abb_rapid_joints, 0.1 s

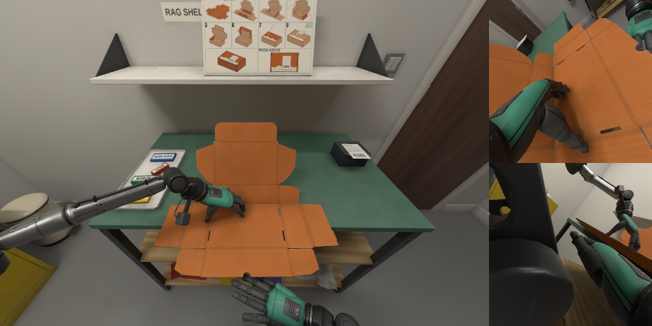R joints -33 13 -7 112 89 -53 -101, 236 -35 707, 22 55 -81, 31 74 59, 28, tips 55 104 75, 26 141 100, 5 154 102, -18 145 97, -39 121 88. L joints 63 50 -75 106 84 -50 -32, 446 66 834, 5 -2 -100, -20 98 -3, 96, tips 14 13 123, 21 -106 124, 4 -106 124, -12 -107 121, -28 -105 102. Torso joints 257. Base. Head 0 33. Camera 135 0 1321, 78 0 -63, 0 -100 0
T_ROB_R: MoveAbsJ [-33.4,13.1,-6.8,112.0,89.0,-53.2,-100.9], vmax, fine, tool0;
T_ROB_R: g_MoveTo 28.3;
T_ROB_R: Set_thumb [55.5,103.9,74.6];
T_ROB_R: Set_index [26.3,140.9,100.3];
T_ROB_R: Set_middle [4.6,153.6,102.3];
T_ROB_R: Set_ring [-17.8,144.5,97.1];
T_ROB_R: Set_little [-39.3,121.2,87.6];
T_ROB_L: MoveAbsJ [62.6,49.7,-74.9,106.1,83.7,-49.6,-31.9], vmax, fine, tool0;
T_ROB_L: g_MoveTo 96.0;
T_ROB_L: Set_thumb [14.2,13.2,122.6];
T_ROB_L: Set_index [20.8,-106.1,123.9];
T_ROB_L: Set_middle [4.0,-105.6,124.5];
T_ROB_L: Set_ring [-12.1,-106.7,121.3];
T_ROB_L: Set_little [-28.0,-104.6,102.1];
Set_torso [256.5];
Set_base [0.0,0.0,0.0];
Set_head [0.0,32.9];

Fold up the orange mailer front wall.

T_ROB_R: MoveAbsJ [-29.9,14.8,-11.5,113.5,85.2,-48.9,-94.6], vmax, fine, tool0;
T_ROB_R: g_MoveTo 28.6;
T_ROB_R: Set_thumb [55.0,103.6,74.3];
T_ROB_R: Set_index [26.7,143.2,97.2];
T_ROB_R: Set_little [-39.8,123.2,84.6];
T_ROB_L: MoveAbsJ [62.3,48.9,-75.7,104.8,83.2,-50.0,-32.1], vmax, fine, tool0;
T_ROB_L: Set_thumb [15.7,11.5,123.0];
T_ROB_L: Set_index [20.8,-106.0,123.9];
T_ROB_L: Set_middle [4.4,-106.5,125.6];
T_ROB_L: Set_ring [-12.1,-106.5,121.3];
T_ROB_L: Set_little [-27.9,-104.4,102.0];
